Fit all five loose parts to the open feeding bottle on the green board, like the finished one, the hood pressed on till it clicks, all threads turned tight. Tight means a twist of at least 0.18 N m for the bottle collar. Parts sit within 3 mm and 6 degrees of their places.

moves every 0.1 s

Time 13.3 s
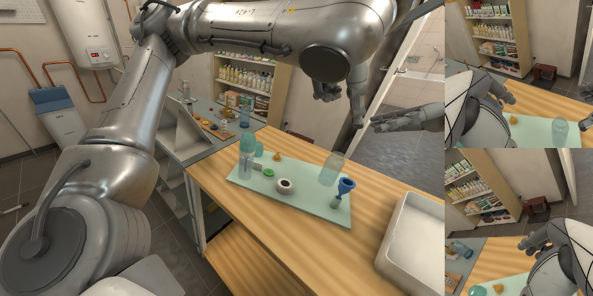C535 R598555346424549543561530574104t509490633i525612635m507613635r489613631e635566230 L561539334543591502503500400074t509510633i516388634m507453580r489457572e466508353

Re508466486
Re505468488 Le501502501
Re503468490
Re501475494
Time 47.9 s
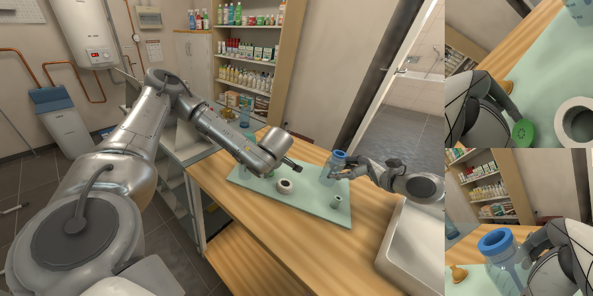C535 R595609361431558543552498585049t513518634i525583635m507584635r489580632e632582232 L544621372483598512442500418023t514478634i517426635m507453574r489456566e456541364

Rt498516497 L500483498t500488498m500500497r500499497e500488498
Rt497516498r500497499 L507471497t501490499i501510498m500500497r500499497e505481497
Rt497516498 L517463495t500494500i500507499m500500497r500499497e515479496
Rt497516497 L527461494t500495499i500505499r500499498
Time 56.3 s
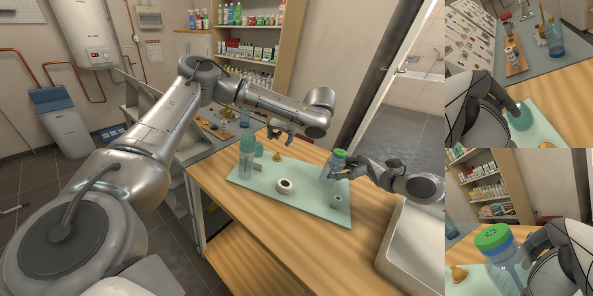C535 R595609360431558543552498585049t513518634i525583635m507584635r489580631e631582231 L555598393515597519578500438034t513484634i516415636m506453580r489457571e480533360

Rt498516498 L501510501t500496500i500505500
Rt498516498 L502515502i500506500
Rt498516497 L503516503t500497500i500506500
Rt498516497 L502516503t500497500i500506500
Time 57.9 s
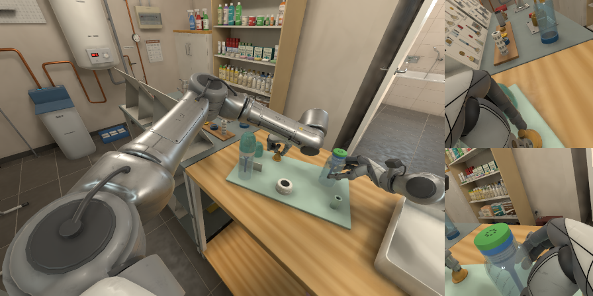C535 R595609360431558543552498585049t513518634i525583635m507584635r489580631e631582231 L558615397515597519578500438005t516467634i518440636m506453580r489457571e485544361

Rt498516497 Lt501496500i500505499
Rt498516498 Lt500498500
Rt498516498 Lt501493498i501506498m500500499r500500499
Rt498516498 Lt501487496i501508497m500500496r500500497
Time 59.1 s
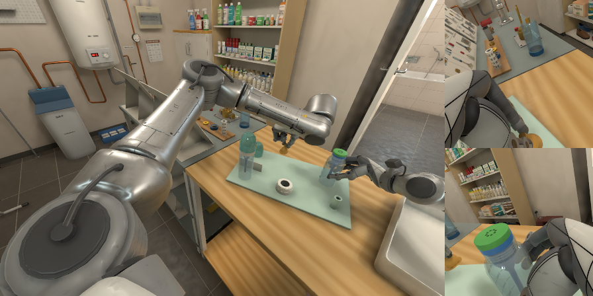C535 R595609360431558543552498585049t513518634i525583635m507584635r489580631e631582231 L561602393518597517568500427001t516467634i518447635m507453572r489456564e483534360

Rt498516497 L525464476500515500500t501487496m500500497r500499498e509483493
Rt498516497 L526464475499515500500e511483492
Rt498516498 L525464475499515500500t501487496i501507497m500499498r500499499e511483492
Rt498516498 L525464476500515500500e511485492
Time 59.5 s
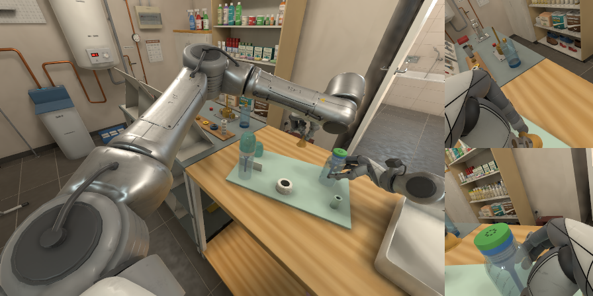C535 R595609361431558543552498585049t513518634i525583635m507584635r489580631e631582231 L573585382521597511547500412001t516466634i518446635m507452569r489455561e486526357

Rt498516498 L526467475500515499500e513486491
Rt498516497 L529472472500515499500t501488496r500499499e516488490
Rt498516497 L531480470500515500500e520493490
Rt498516497 L532491469500514500500e523499491
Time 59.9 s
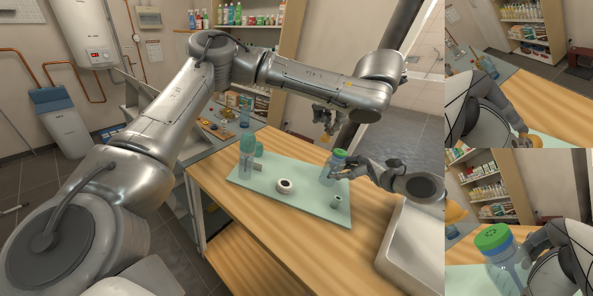C535 R595609361431558543552498585049t513518634i525583635m507584635r489580631e631582232 L584574372523597507529500404001t516467634i518447635m507452568r489454560e492520353

Rt498516497 L527503474500511499500e520504493
Rt498516497 L517510483500507499500
Rt498516498 L507511492
Rt498515498 L502506497t502487497i501505498
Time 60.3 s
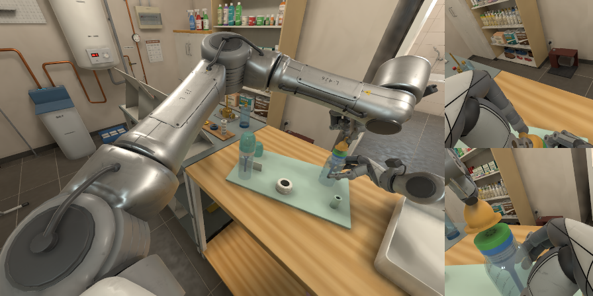C535 R595609361431558543552498585049t513518634i525583635m507584635r489580631e631582232 L594576362523597504516500401002t516467634i518447635m507452568r489453560e498521351

Rt498515498 L500501499499501499500
Rt498516497
Rt498516497 L498499500500500500500
Rt498516497
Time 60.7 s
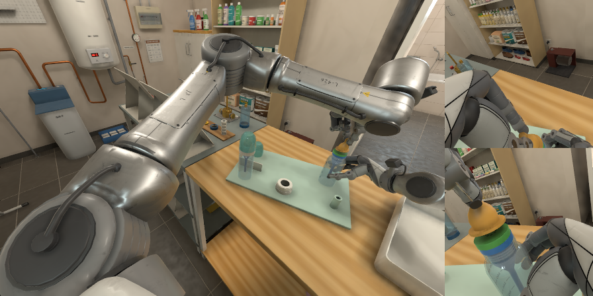C535 R595609361431558543552498585049t513518634i525583635m507584635r489580631e631582231 L595576362524597503515499401002t516467634i519447635m507452568r489453560e498522351

Rt498516498
Rt498516498 L499501500499500499500
Rt498516498 L498503501498500498500
Rt498516497 L498503502
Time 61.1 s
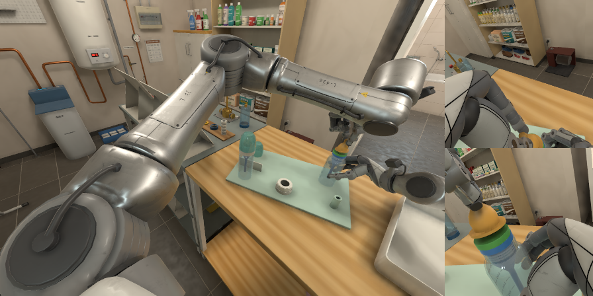C535 R595609361431558543552498585049t513518634i525583635m507584635r489580631e631582232 L594577362525597502515498401002t516467634i519447635m507452568r489453560e497523352

Rt498516497 L498503501
Rt498516497 L499503499
Rt498516497 L500503499
Rt498516498r501497499 L500502499
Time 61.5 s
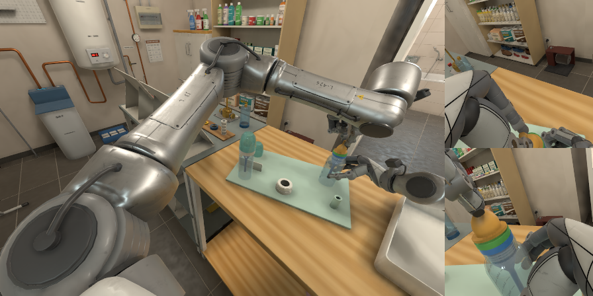C535 R595609361431558543552498585049t513518634i525583635m507584635r489580631e631582232 L594579362525597502515498401001t516467634i519447635m507452568r489453560e497524352

Rt498516498
Rt498515498
Rt498516497r500498500
Rt498516497 Li500501500
Rt498516497 Lt501493498i500496501m500501503
Rt498516497i498491499 Lt499506501i499474504m499502523r500501502
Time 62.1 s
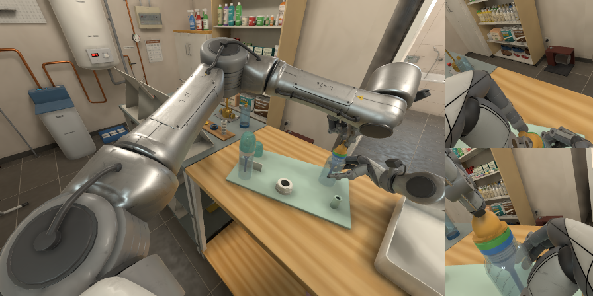C535 R595609361431558543552498585049t513518634i525583635m507584635r489581631e631582232 L594579362526597501515498401001t516465634i518444636m507452569r489453560e497524352

Rt498516498m500494499 Lt495526503i501457503m499484553r500502505
Rt498515498 Lt493542500i505448499m500447561r500500507
Rt498515498 Lm501435542r500500507
Rt498516497 Li504485497m501452515r500501506
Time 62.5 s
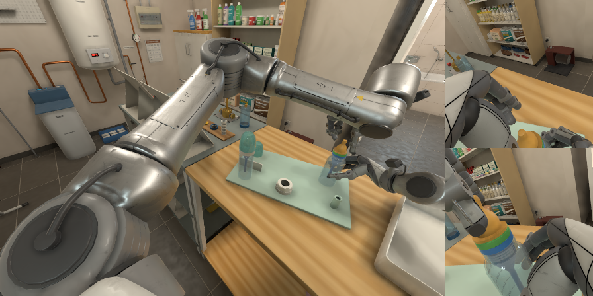C535 R595609361431558543552498585049t513518634i524583635m507584635r489580631e631582232 L594579362525597501515498401083t510501635i522395637m506410634r489454567e497524352

Rt498516497 Lt499509498i503493498m501478501
Rt498516497i499492499 Lr500502503
Rt498516498 L499497499t500499500i502495499m500502500
Rt498516498 L499487499500498501500t501494501i501501500m500508500
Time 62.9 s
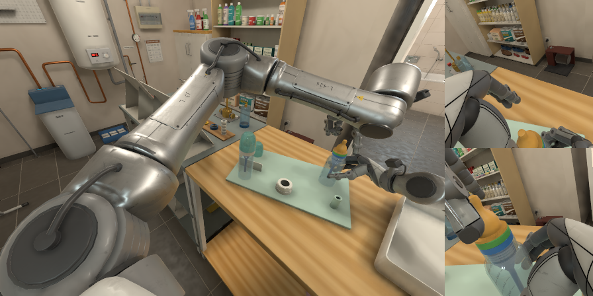C535 R595609361431558543552498585049t513518634i524583635m507584635r489580631e631582231 L594579362525597501515498401104t509509633i525390636m507389635r489457571e497524352

Rt498516498 L497478499500497503500t502490501i501506500m500511500
Rt498516497 L486484496499495504500t501495500i500509500m500505500
Rt498516497 L473499493499494505500t500497499i500503499m500504500
Rt498516497 L463514492499494506500t500498500i500502500e487498505
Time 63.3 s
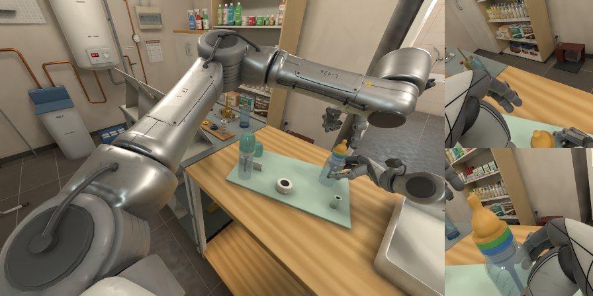C535 R595609361431558543552498585049t513518634i524583635m507584635r489580631e631582232 L588574361521598502522498402086t510501634i525398636m507398635r489457572e495520352

Rt498516498 L459525491498493506500t500499500i500499500m500501500
Rt498516498 L458530490498493506500t500494501i500504501m500503500r500500498
Rt498516498 L459531490498493507500t500498500i500502500m500501500r501500500
Rt498516497 L459531490498493507500t500498500i500500499m500502500
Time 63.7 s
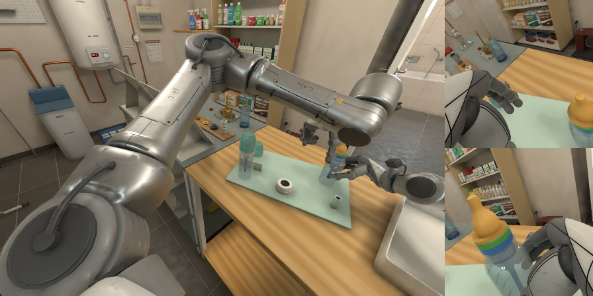C535 R595609361431558543552498585049t513518634i524583635m507584635r489580631e631582231 L571586357512599502532498405080t511497634i525400636m507401635r489457571e488522355

Rt498516497 L459532490498493507500t500494500i500501500m500503500r500499498
Rt498516497 L462534491498493507500t500501500i500500499m500499500r499500500e494504503
Rt498516497 L468534493499494506500i500501500e500498499
Rt498516498i500492499 L480530495499495505500
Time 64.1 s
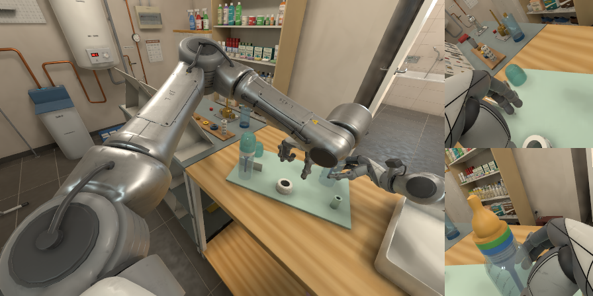C535 R595609361431558543552498585049t513518634i524583635m507584635r489580631e632582231 L555600354504600501541499409079t511496634i525400635m507401635r489457571e484523357

Rt498516498 L491525497499496504500r500500501
Rt498516498 L497515499
Rt498516497
Rt498516497
